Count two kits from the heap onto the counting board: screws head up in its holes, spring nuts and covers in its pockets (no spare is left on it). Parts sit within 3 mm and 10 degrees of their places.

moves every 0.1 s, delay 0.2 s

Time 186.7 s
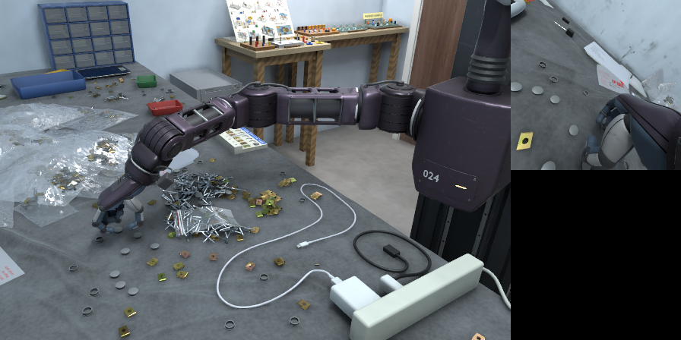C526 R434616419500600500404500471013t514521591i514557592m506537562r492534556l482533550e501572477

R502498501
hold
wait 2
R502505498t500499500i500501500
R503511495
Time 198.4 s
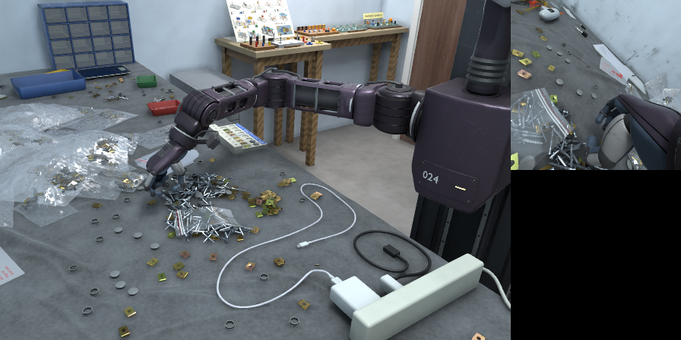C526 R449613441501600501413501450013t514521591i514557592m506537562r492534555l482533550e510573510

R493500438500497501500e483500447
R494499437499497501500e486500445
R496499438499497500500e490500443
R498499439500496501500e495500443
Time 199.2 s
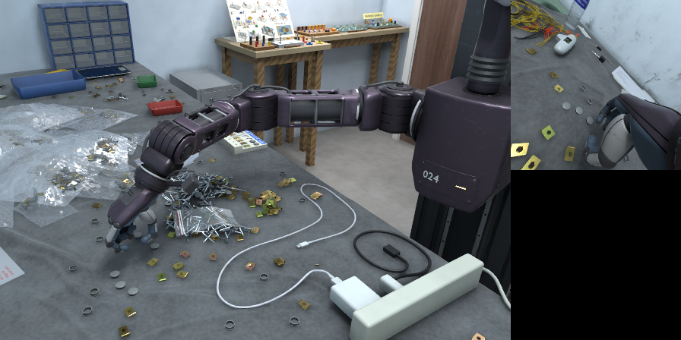C526 R445614396501600501418501443013t514521591i514557592m506537562r492534555l482533550e501572467

R501505479499497501500
R501505488499498500500
hold
hold
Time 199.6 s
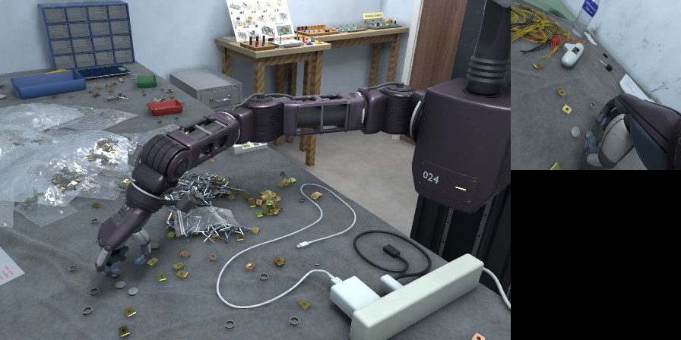C526 R445616389501600500420501440013t514521591i514557592m506537562r492534555l482533550e503573457

hold
hold
hold
R502499500
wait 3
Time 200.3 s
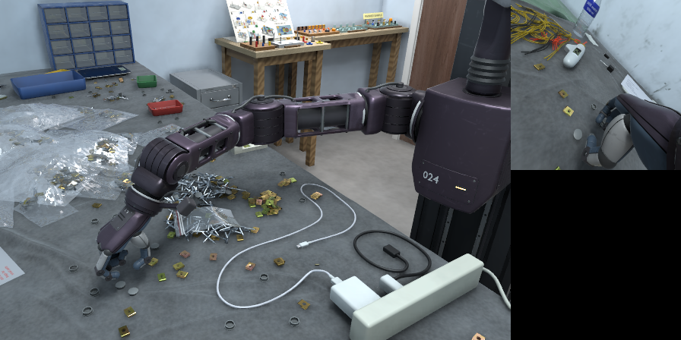C526 R445616388501600500420501440013t514521591i514557592m506537562r492534555l482533550e503573457

R502508499500499501500t500499500i500501500
R504516498
R505522497i500501500
R505520497
R504516497
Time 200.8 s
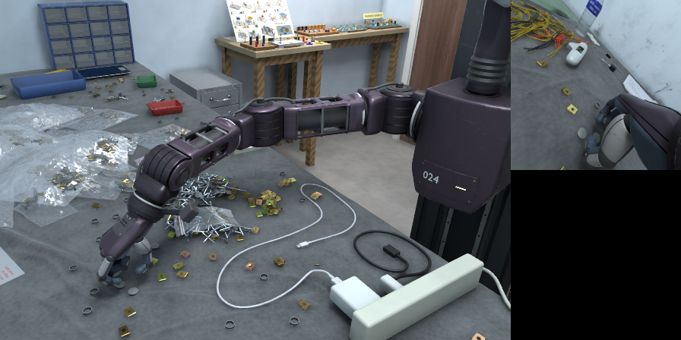C526 R445621388500600500421500439014t514520590i514558592m506537562r492534555l482533550e503576457

R503512498
R502506499
hold
hold
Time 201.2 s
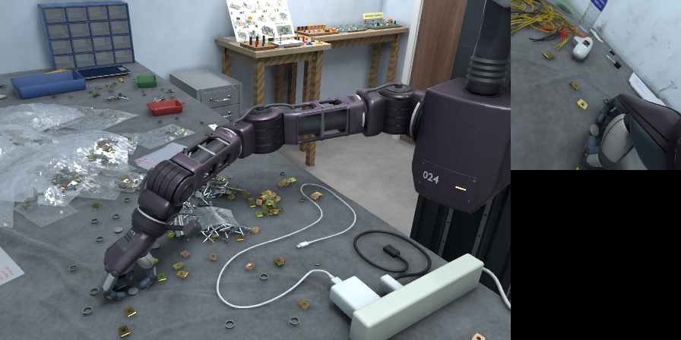C526 R446626387500600500421500439015t514520591i514558591m506537562r492534555l482533550e503578457

Rt500505500i500495500
hold
hold
Ri500496501
Rt500501500i500496501
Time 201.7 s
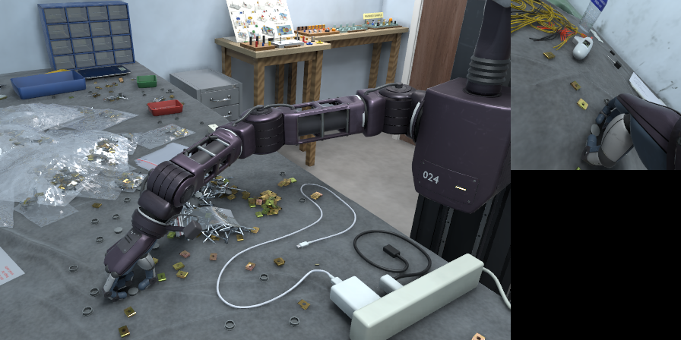C526 R446626387500600500421500439008t514524591i515554591m506537562r492534555l482533550e503578457

Rt500497500i501496501
Rt500499500i500499500
Rt500503498i500498498m500500499r500500499l500500499
Ri500498498m500500497r500500497l501500498
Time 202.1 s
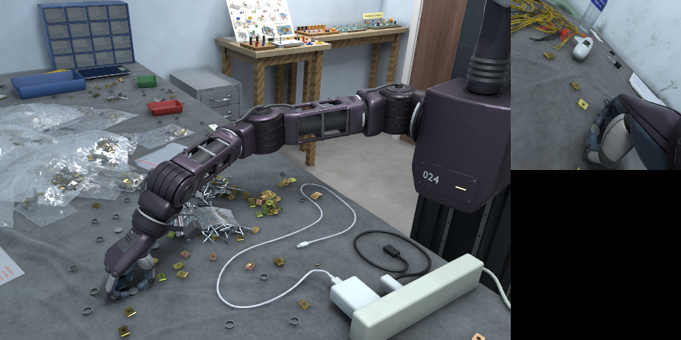C526 R446626387500600500421500439008t514523591i515551592m506537562r492534555l482533550e503578457

Rt501505499i501496499
Rt500503499m500500497l501500498
Rm500500497r500500498l500500498
Rt500504499r500500498l500500498
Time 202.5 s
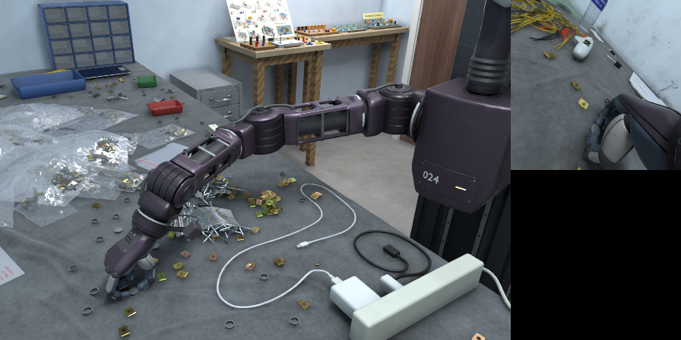C526 R446626387500600500421500439006t515525590i515551591m506537559r492534553l483533548e503578457

Rm500500497r500500498l500500498
hold
R501499500r500501498l500501499
R501495500t500503499
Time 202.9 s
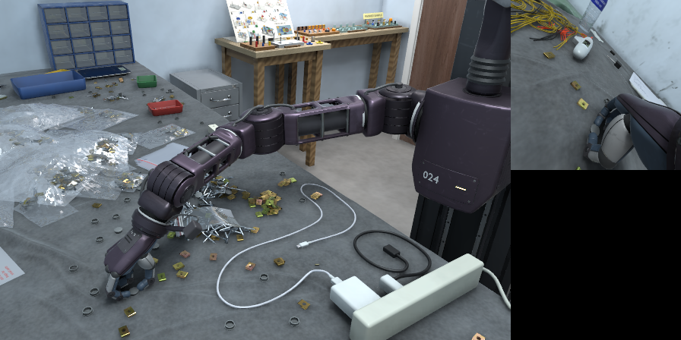C526 R446626387500600500421500439006t514525590i516550591m506537555r492534551l482533546e503578457

R501490501i500497499
R501482504t500502499m500500501
R501476510500501501500r500501501
R501473523500502501500i500498499
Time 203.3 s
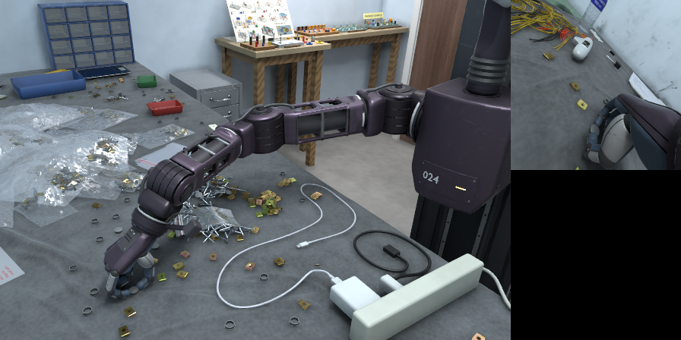C526 R446623387500600500421500439006t514525590i515550592m506537555r492534549l482534545e503577458

R502475538500503500500m500500501r500500501l500500501
R502483551500503500500
R503492557500503500500m500500501
R505498560500503499500t500501500r500500501
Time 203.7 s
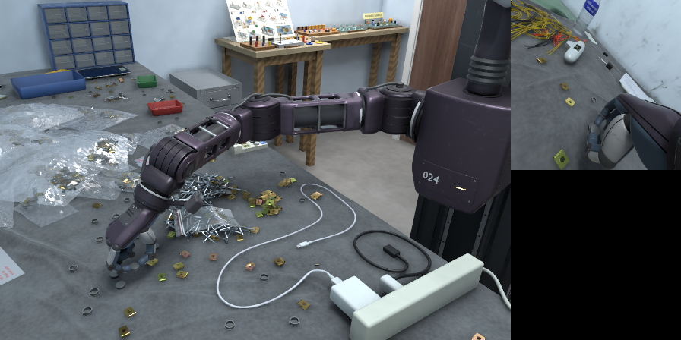C526 R446615397499600500419500441006t514525590i515551592m506537556r492535550l482534546e501573472

R506500560500503499500m500500501
R507500560500503499500e510497556
R508500560500503500500
R509499560500503500500
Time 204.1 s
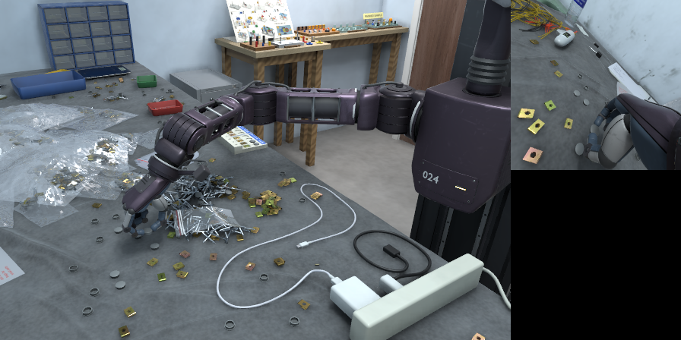C526 R448614420499600500417499445006t514525591i515551592m506537557r492535551l482534546e504573494

R510499560501503500500
R511499559501503499500
R512500559501503499500
R513500559500503500500
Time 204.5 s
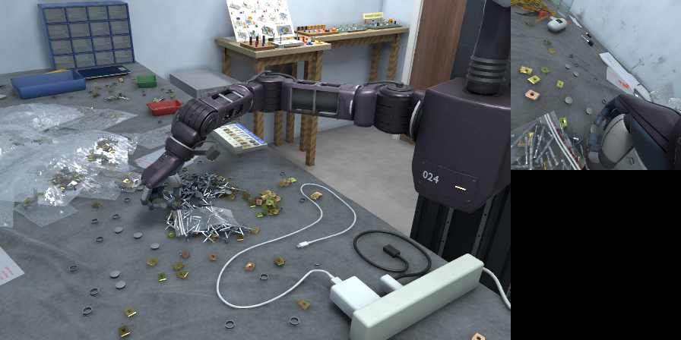C526 R453614446499600500414499449006t514525591i515550592m506537557r492535551l482534546e512573513

R514499559500503500500
R516499557500503500500
R517499557500503499500
R518500557500503499500
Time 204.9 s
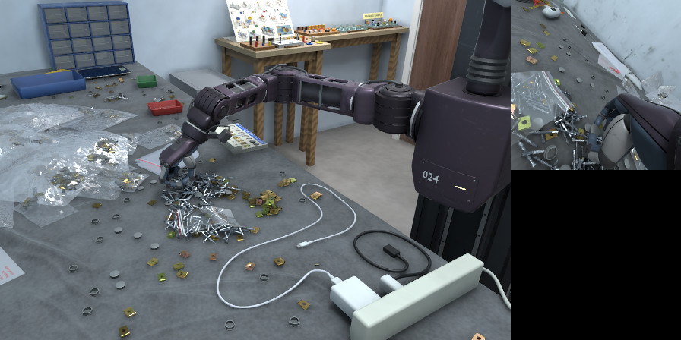C526 R457614465499600500412499452006t514525591i515550592m506537557r492535551l482534546e524572529

R518500557500503500500e539500531
R520500557501503500500e542502528
R521499557500503500500e543503525
R523499556500503499500
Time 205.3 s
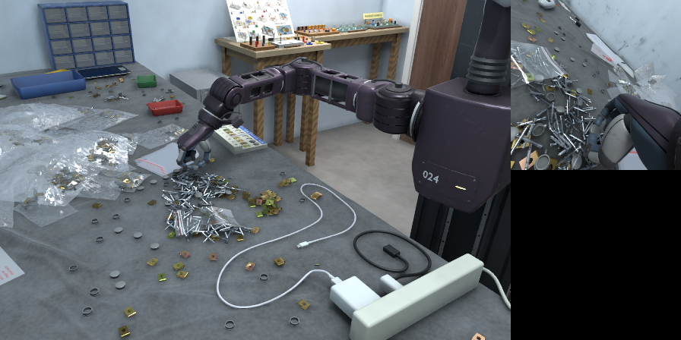C526 R464614487499600500411499455006t514525591i515550592m506537557r492535551l482534546e540572541

R523500556500503499500
R524500555501503500500
R525500554501503500500e541503513
R526500553500503500500e540506510
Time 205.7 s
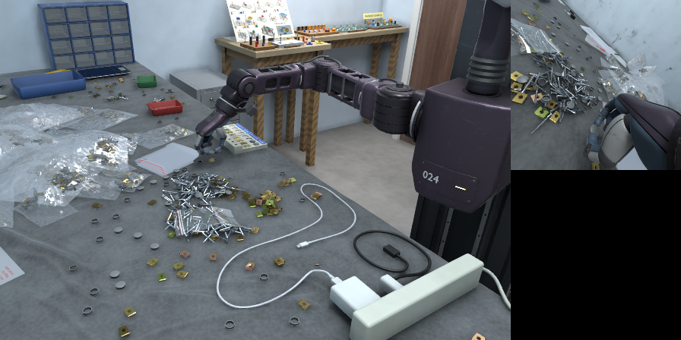C526 R474614511499600500409499459006t514525591i515550592m506537557r492535551l482534546e557571548

R527500553500503499500e538506508
R528500552500503499500e536506505
R529499551500503499500e533507503
R526501546500503500500
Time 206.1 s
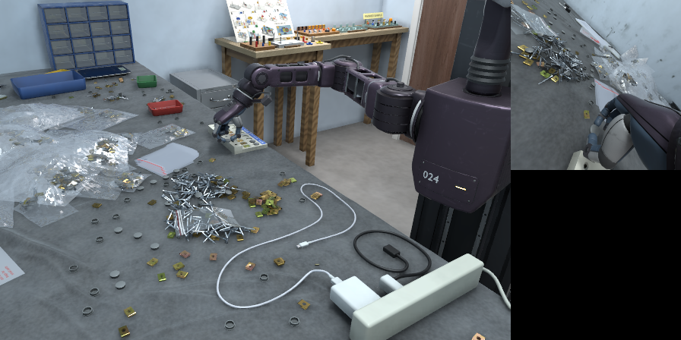C526 R485614532500600500407500463006t514525591i515550592m506537557r492535551l482534546e572574551

R523505539501503500500
R517510528501503500500
R512512519501504500500
R506512510500504500500
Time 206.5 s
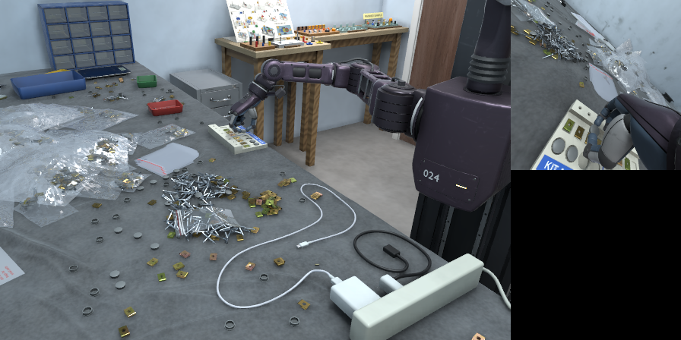C526 R494615546499600500406499466006t514525591i515550592m506537557r492535551l482534546e582576551

R503510504
R501506500
R501502499501501500500
hold
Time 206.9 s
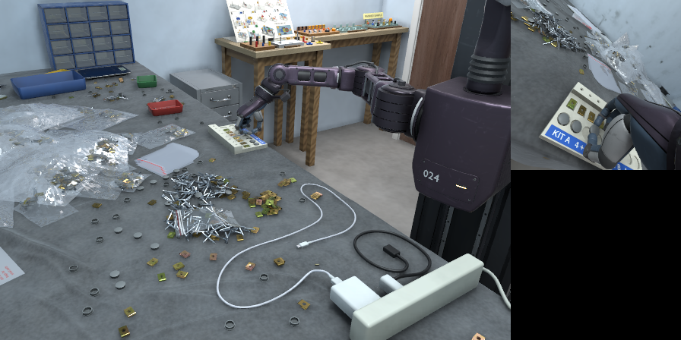C526 R496619550499600500405499470006t514525591i515550592m506537557r492535551l482534546e584578551

R500500499
hold
R499501498500500499500
R499504498
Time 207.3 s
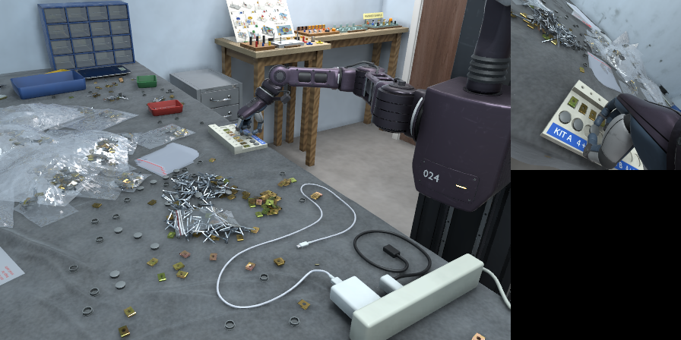C526 R496620550499600501404499470006t514525591i515550592m506537557r492535551l482534546e584578551

R499506497
R499507498
R499504498499500500500
R500502498
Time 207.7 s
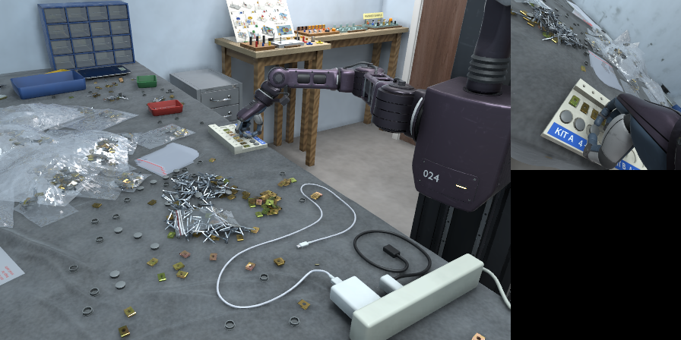C526 R496622550500600500404500470006t514525591i515550592m506537557r492535551l482534546e583578551

hold
hold
hold
hold
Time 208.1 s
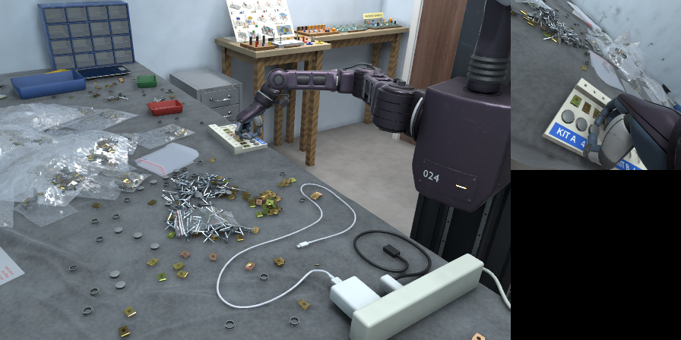C526 R496623550500600499404500471006t514525591i515550592m506537557r492535551l482534546e583579551

hold
R499500499
R499500498
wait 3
Ri500499500
Rt501500500i500499500
R500499499t500498500i500502500
Rt499495501i499505500
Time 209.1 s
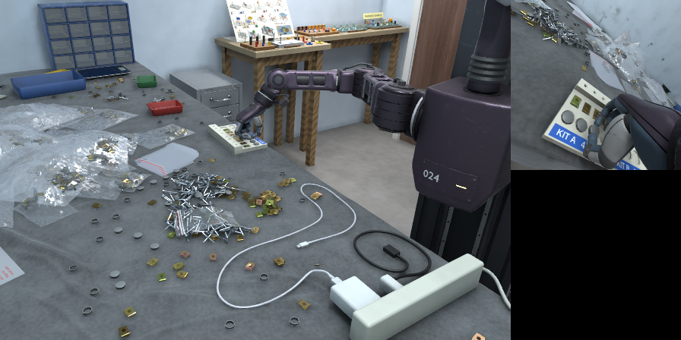C526 R496623549500600499404500471006t515525591i515551592m506537557r492535551l482534546e583579551

Rt499495500
Rt500498500i500505500m500500501r500500501l500500501
hold
Rm500500502r500500502l500500501
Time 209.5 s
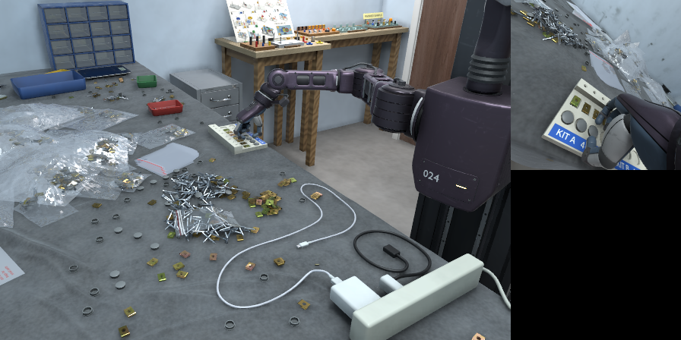C526 R496622549500600499404500470013t514520591i514556592m506537558r492535552l482534546e583579551

Ri499501500l500500501
R500498498
R499495498i499501500
R499490498
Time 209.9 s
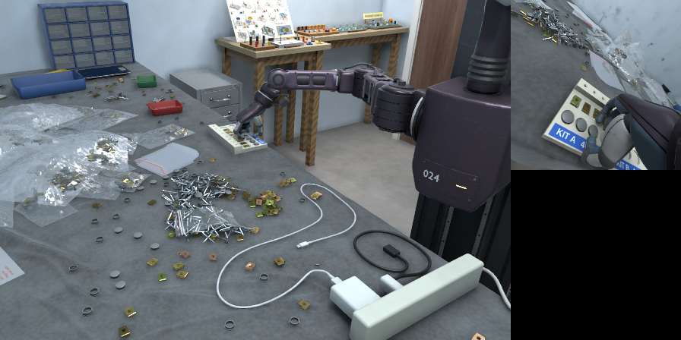C526 R496622549500600499404500471013t514521591i514556591m506537560r492535553l482534548e583579551

R496485492501499499500
R492478484501498499500r500499500
R485479470m500500502r500499501l501499501
R478484457500498500500t500501499l501499502
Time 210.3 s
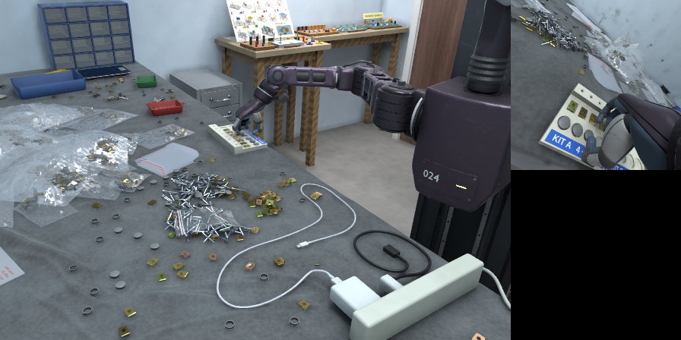C526 R494616546501600500405501469014t514521591i514557591m506537560r492534553l482534548e582576551

R473493448500497500500r500500502l500500501e469494499
R471497444500497500500m500500501l500500501e464497497
R472499442500497501500l500500501
R473499442500498501500
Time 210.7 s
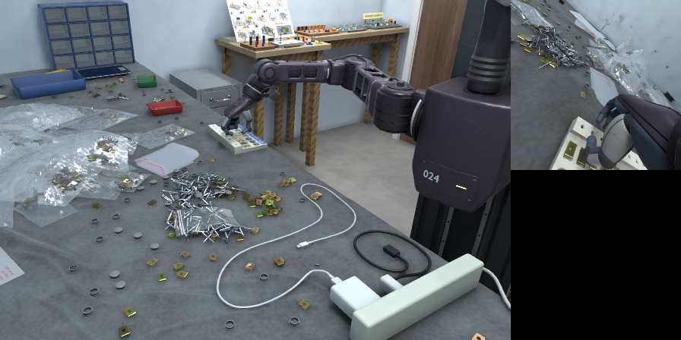C526 R483613527501600500406501466013t514522590i514557591m506537562r492534555l482533549e571572551

R474500441500498500500
R475500442500498500500
R475500442500497500500
R476500441500497501500
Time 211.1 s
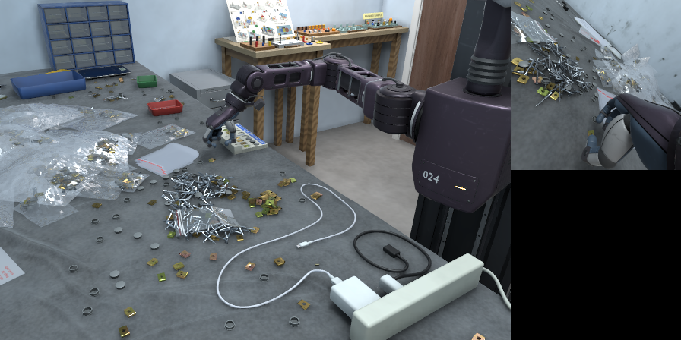C526 R473613506501600500407501463012t514522590i514557591m506537562r492534556l482533550e555570547

R477500441500497501500
R478499440
R478499440500498500500
R479499440500498500500
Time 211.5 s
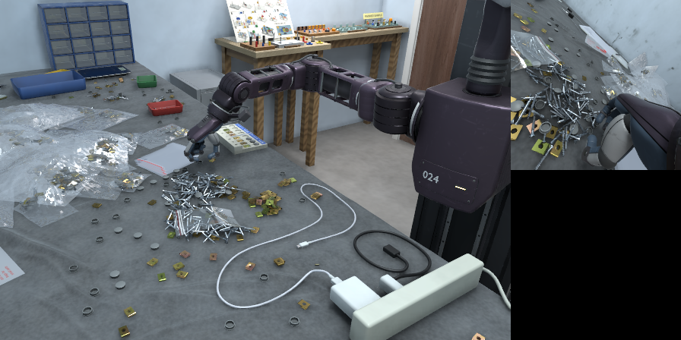C526 R464613484501600500408501460012t514522590i514557591m506537562r492534556l482533550e537570539

R480500440500497500500
R481500440500497501500
R482500439500497501500
R483499439
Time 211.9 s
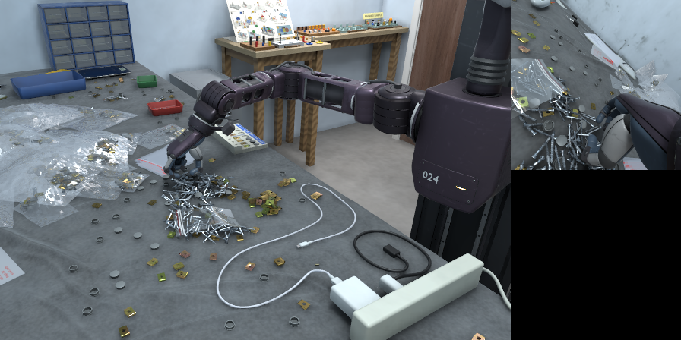C526 R455613461501600501410501457012t514522590i514557591m506537562r492534556l482533550e521573525

R484499439500498500500e470500452
R484499439500498501500e473498449
R485499439500497501500e477497447
R486500439500497501500
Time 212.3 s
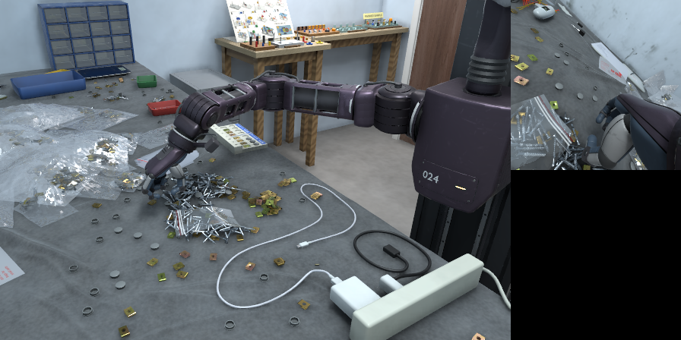C526 R449613441501600501411501455012t514522590i514557591m506537562r492534556l482533550e509573507

R487499439
R488499439500498501500
R489499440500497501500
R490500443
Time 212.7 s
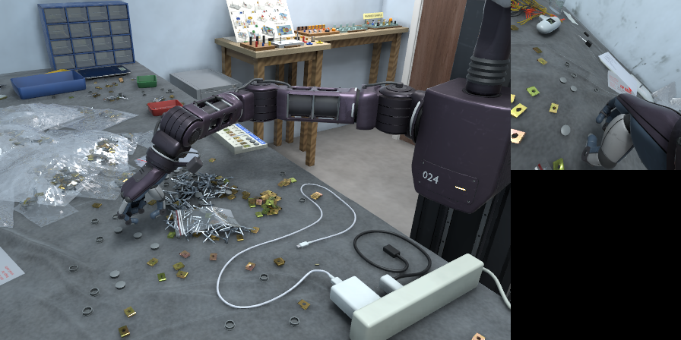C526 R443613418501600501412501452012t514522590i514557591m506537562r492534556l482533550e502573484

R492500449499498501500
R494501459499498501500
R495503470500497501500
R497506480500497501500
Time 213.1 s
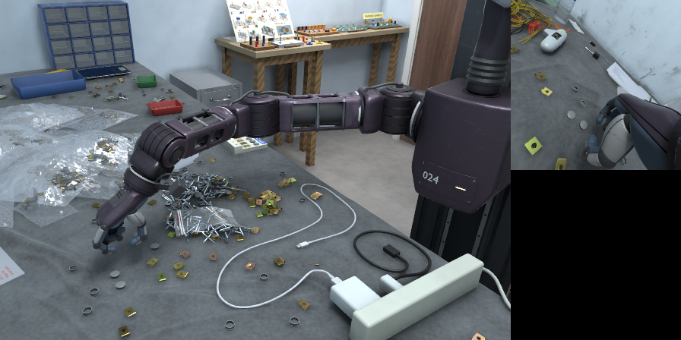C526 R439614397501600501414501449012t514522590i514557591m506537562r492534556l482533550e502574463

R499506488
hold
hold
R501499501500500500500
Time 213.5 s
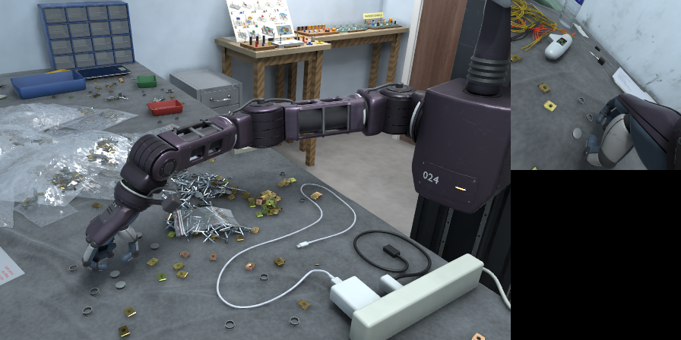C526 R438616393500600501415501447012t514522590i514557591m506537562r492534556l482533550e503575455

hold
hold
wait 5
R503507499t500498500i500501500
R505515497499500501500
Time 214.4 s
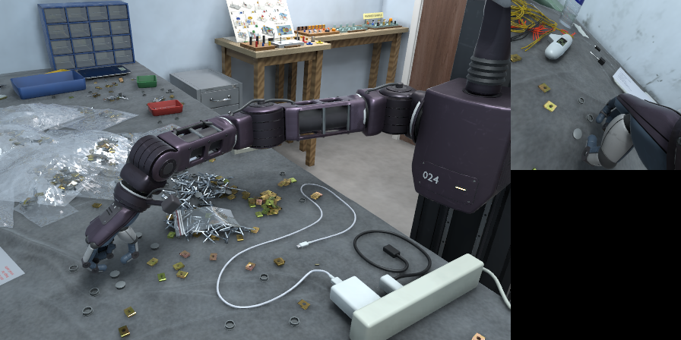C526 R438616393500600501415501447013t514522590i514557591m506537562r492534556l482533550e503575455

R505521497i500501500
R505520497
R504515497
R504511497
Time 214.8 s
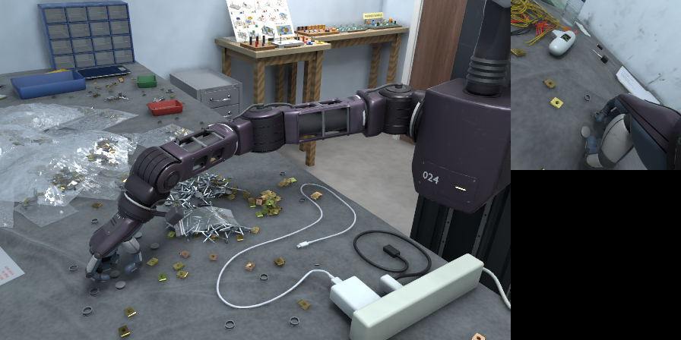C526 R440623392500600500415500447015t514520590i514558591m506537562r492534556l482533550e503578456

R502506498
hold
hold
hold
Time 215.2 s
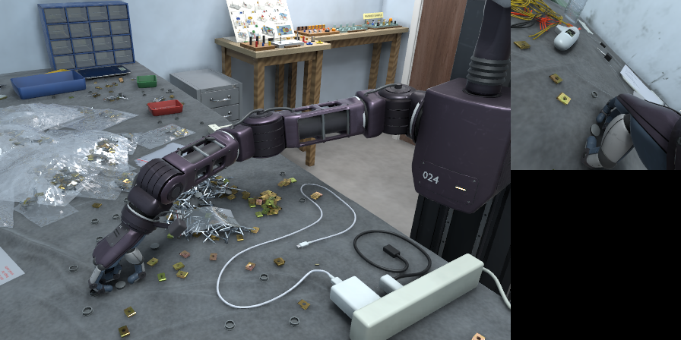C526 R440626391500600500415500447015t514520590i514558591m506537562r492534556l482533550e504580455

hold
Ri500501501
hold
hold
Rt500505500i500495500
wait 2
R502500500i500495500
Rt500501500
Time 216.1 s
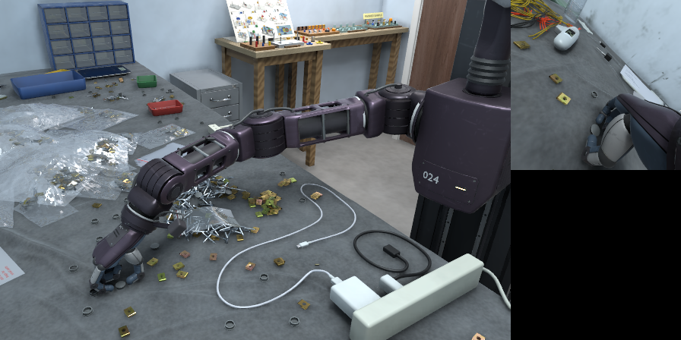C526 R440626391500600500415500447009t514524590i515554591m506537562r492534556l482533550e504580455

Rt500497500i501496500
Rt500499500i500499500
Rt500503499i500498499m500500499r500500498l500500499
R501500500i500498499m500500497l500500498
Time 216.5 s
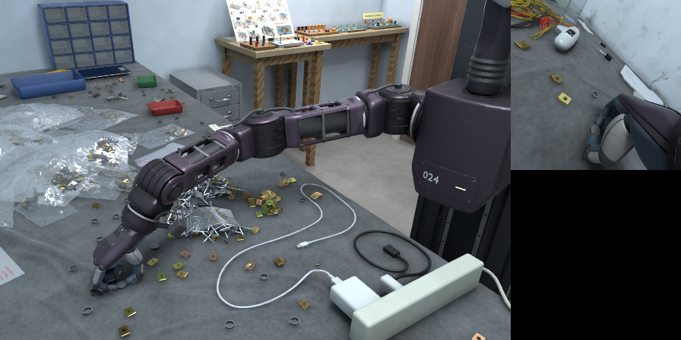C526 R440626391500600500415500447008t514523590i515550591m506537562r492534556l482533550e504580455

Rt501504499i501497499r500500497l501500498
R501500500i501496499m500500497l501500498
Rm500500497r500500498l501500498
R501501500t500504499r500500498l500500498
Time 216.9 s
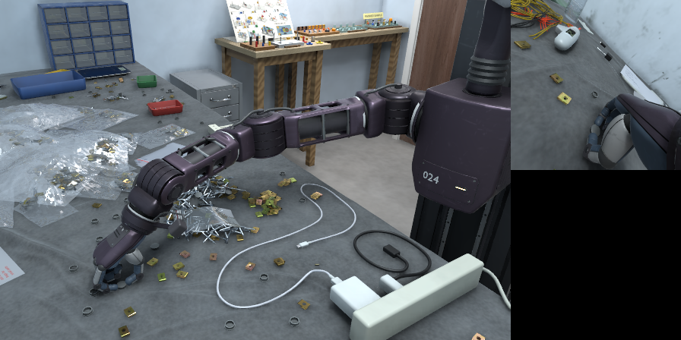C526 R440626391500600500415500447006t515525590i516550591m506537559r492534553l483533548e504580455

Rm500500497r500500498l500500498
hold
Rr499500498l500501499
hold
hold
